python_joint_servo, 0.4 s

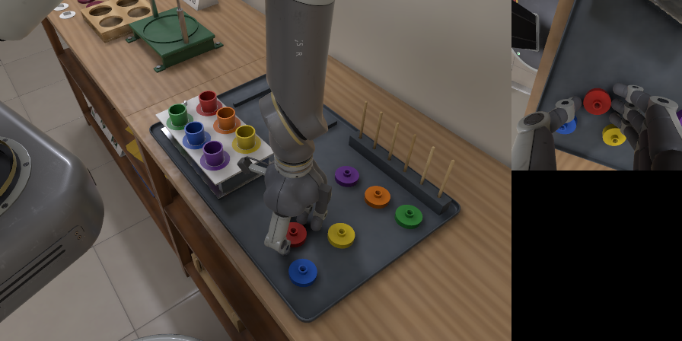R joints 30 55 10 123 -76 10 38, 430 -139 27, 0 0 -100, 99 15 0, 53, tips 0 -39 176, 30 36 178, 0 36 178, -30 36 178. Torso joints 936. Camera 50 -412 690, 50 47 -73, 63 -77 -6
arm.servo_j([0.522, 0.960, 0.167, 2.146, -1.329, 0.168, 0.661])
arm.gripper.move(0.053)
arm.move_thumb(0.000, -0.039, 0.176)
arm.move_index(0.030, 0.036, 0.178)
arm.move_middle(0.000, 0.036, 0.178)
arm.move_ring(-0.030, 0.036, 0.178)
torso.move(0.936)

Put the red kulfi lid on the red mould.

arm.servo_j([0.519, 0.962, 0.163, 2.145, -1.331, 0.162, 0.668])
arm.gripper.move(0.031)
arm.move_thumb(0.000, -0.034, 0.175)
arm.move_index(0.030, 0.032, 0.178)
arm.move_middle(0.000, 0.031, 0.178)
arm.move_ring(-0.030, 0.031, 0.178)
